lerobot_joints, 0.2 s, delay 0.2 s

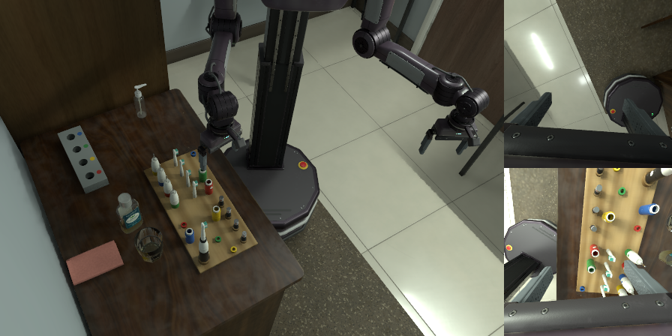R joints -8 -3 8 104 -31 -96 -16, 406 -229 205, 2 -3 -100, 64 -77 3, 110. L joints 0 0 37 96 1 -97 -38, 375 458 208, 0 0 -100, 0 -100 0, 110. Torso joints 945. Base. Camera 1217 -239 1256, -59 8 -80, 4 100 7
{"right_j1.pos": -7.9, "right_j2.pos": -2.8, "right_j3.pos": 7.8, "right_j4.pos": 104.4, "right_j5.pos": -31.3, "right_j6.pos": -95.8, "right_j7.pos": -16.5, "right_grip.pos": 100, "left_j1.pos": 0.3, "left_j2.pos": 0.3, "left_j3.pos": 37.4, "left_j4.pos": 96.4, "left_j5.pos": 0.7, "left_j6.pos": -96.8, "left_j7.pos": -38.0, "left_grip.pos": 100, "t1.pos": 945.0, "forward.pos": 0.0, "left.pos": 0.0, "turn_left.pos": 0.0}

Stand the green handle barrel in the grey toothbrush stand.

{"right_j1.pos": -10.8, "right_j2.pos": -0.8, "right_j3.pos": 6.2, "right_j4.pos": 108.4, "right_j5.pos": -29.5, "right_j6.pos": -96.4, "right_j7.pos": -41.8, "right_grip.pos": 100, "left_j1.pos": 0.3, "left_j2.pos": 0.3, "left_j3.pos": 37.3, "left_j4.pos": 96.4, "left_j5.pos": 0.7, "left_j6.pos": -96.8, "left_j7.pos": -38.0, "left_grip.pos": 100, "t1.pos": 945.1, "forward.pos": 0.0, "left.pos": 0.0, "turn_left.pos": 0.0}
